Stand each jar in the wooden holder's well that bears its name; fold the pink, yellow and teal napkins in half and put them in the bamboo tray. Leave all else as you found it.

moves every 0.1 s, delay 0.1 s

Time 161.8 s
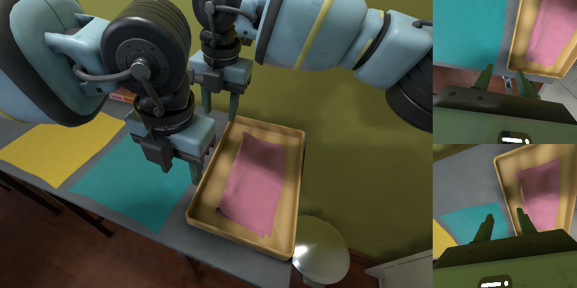C549 R502569336500600499591500460050e570526300 L484571298500600500591500460050e410525289 E497549

B507535500
B507535500
B507535501
B507534501
B506531501
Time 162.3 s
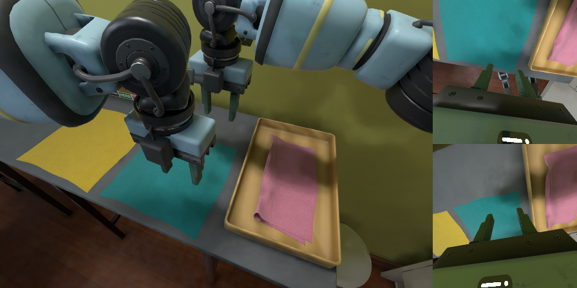C549 R502569336500600499591500460050e571526300 L484571298500600500591500460050e410525289 E497549

B505527501
B504522501
B504517500
B503512500
L501500500 B501506500
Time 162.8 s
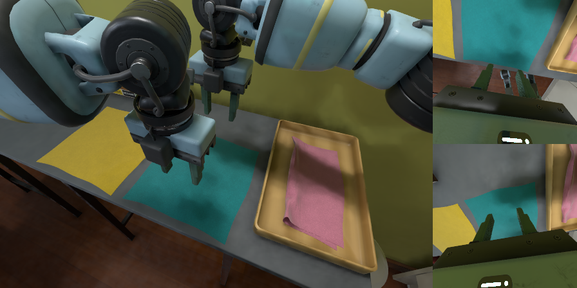C549 R502569336500600499591500460050e570526300 L484571298500600500591500459050e409525289 E497549

B500503500
B502504500
B504508500
B506514500
B507518500
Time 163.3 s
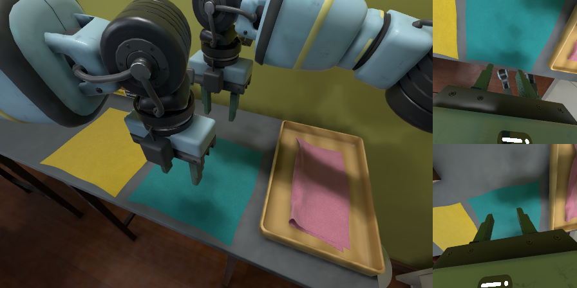C549 R502569336500600499591500460050e569526300 L484571298500600500591500460050e409525289 E497549

B509522500
B510525500
B512529499
B513532499
B514533499
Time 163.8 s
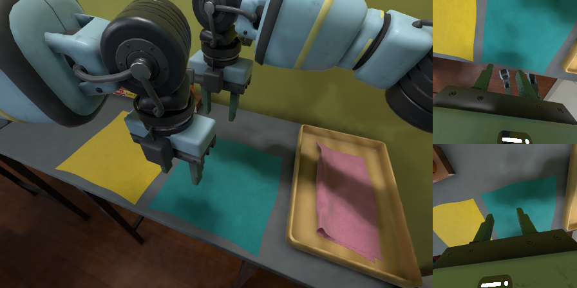C549 R502569336500600499591500460050e570526300 L484571298500600500591500460050e410525289 E497549

B515535500
B516537500
B516538500
B516538499
B515538499
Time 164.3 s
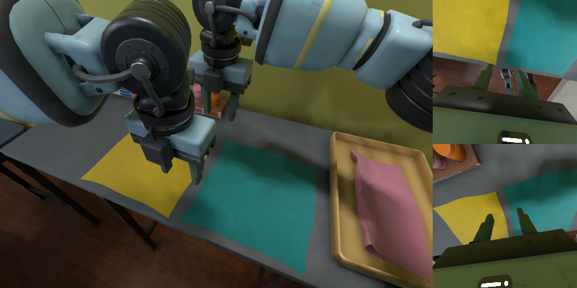C549 R502569336500600499591500460050e571526299 L484571298500600500591500460050e411525289 E497549

B515538499
B515536500
B515534500
B514532500
B512530499
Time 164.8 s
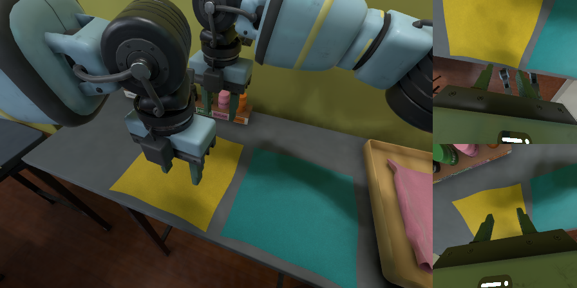C549 R502569336500600499591500460050e571526299 L484571298500600500591500459050e410525289 E497549

B511527499
B510523500
B508519500
B506515500
B504510500
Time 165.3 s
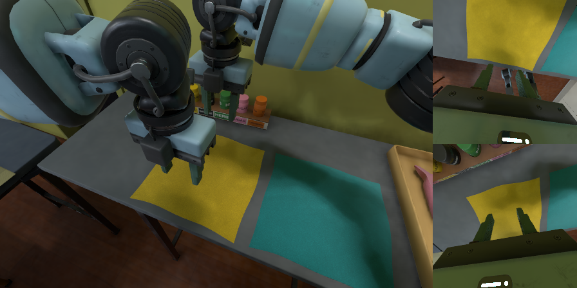C549 R502569336500600499591500460050e570526299 L484571298500600500591500459050e409525289 E497549

B503506500
hold
hold
hold
hold
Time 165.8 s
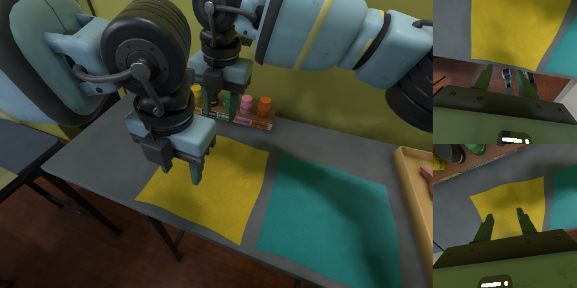C549 R502569336500600499591500460050e569526300 L484571298500600500591500460050e408525289 E497549

hold
R501506500 L500506500
R502512501 L501512499
R503519501 L502519498
R504522501 L503522498
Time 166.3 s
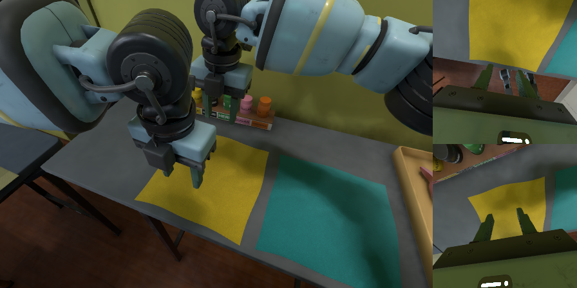C549 R502572337500600499591500460050e569528300 L485574297500600500591500459050e408526290 E497549

R504523501 L503523498
R503521501 L502520498
R503517501501500500500 L501516498
R502513501 L501512499
R501506500 L501507500
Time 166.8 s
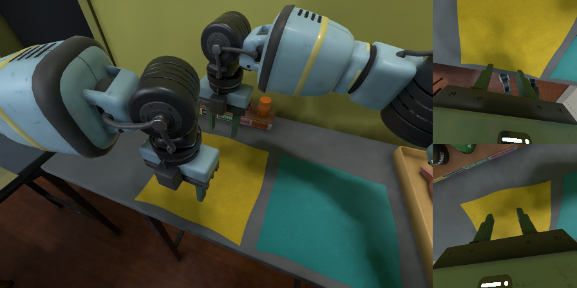C549 R504583337500600500591500459050e572534300 L486585296500600500591500459050e409532290 E497549

hold
hold
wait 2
R501505500 L501504500
R501510500 L501510500
R501516500 L501515500
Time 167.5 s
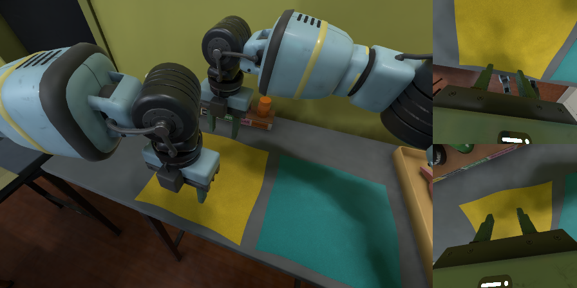C549 R504585337500600500591500459050e572535300 L486587296500600500591500459050e409534291 E497549

R501519500 L502518501
R502520500 L502519501
R502517500 L502517500
R501514500 L501514500
R501510499 L501510500
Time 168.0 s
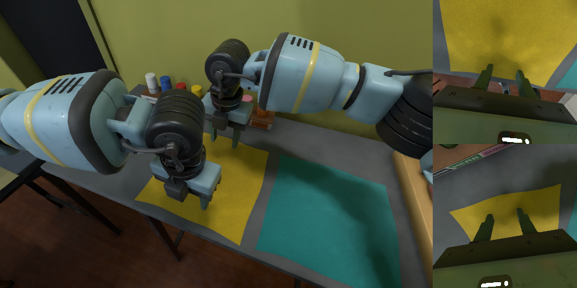C549 R505594337500600500591500459050e573540300 L487596296500600500591500459050e410539291 E497549

R500506499
R500502500
L500500500
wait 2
R500501500 L500501500
R500503500 L500503500
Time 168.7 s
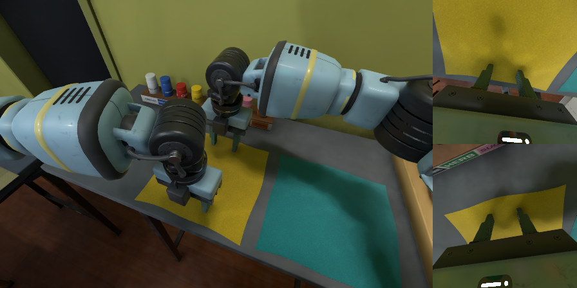C549 R505597337500600500591500459050e573541300 L487598296500600500591500459050e410540291 E497549

R500504500 L500503500
R500503500 L500503500
R500503500 L500503500
R500504500 L500503500
L500503500
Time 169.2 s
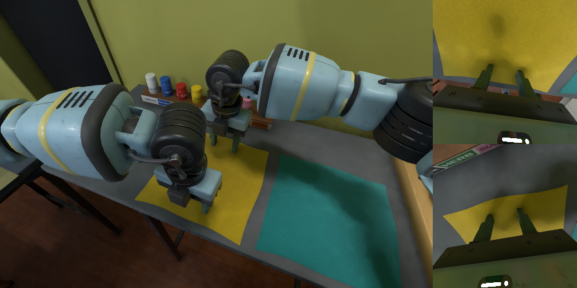C549 R505598337500600500591500459050e573542300 L487600296500600500591500459050e411541291 E497549

L500503501
hold
R500503500499500500492 L500503500500500501493
hold
R500504500
hold
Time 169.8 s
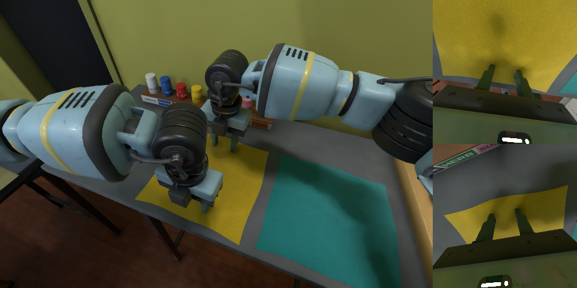C549 R505598337500600500591500459043e573542300 L487600296500600500591500459043e411542291 E497549

R501504500500500500495 L498503501500500500494
hold
R500503500500500500494 L499503501500500501494
hold
R500504500500500500493 L499503501500500501494
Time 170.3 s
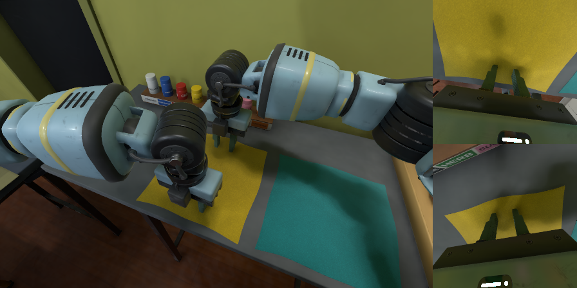C549 R505598337500600500591500459033e573542300 L487600296500600500591500459032e411542291 E497549

hold
R500503500499500500494 L499503501500500500494
hold
R500504501500500500494 L498503501500500501493
hold
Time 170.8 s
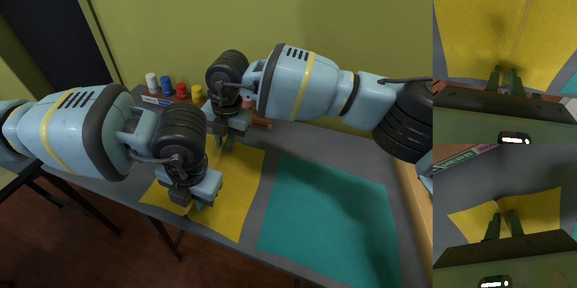C549 R505598337500600500591500459016e573542300 L487600296500600500591500459016e411542291 E497549

R500504500500500500494 L499504500500500500495
hold
R500503501499500500497 L499503501500499501496
hold
R500504500500500500495
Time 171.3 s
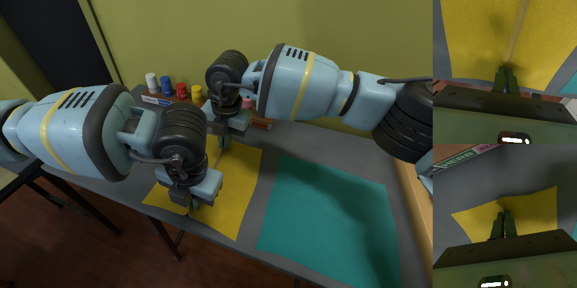C549 R505598337500600500591500459005e573542300 L487600296500600500591500459006e411542291 E497549

hold
R501504500
hold
L498503501500500500500
R501503500
hold
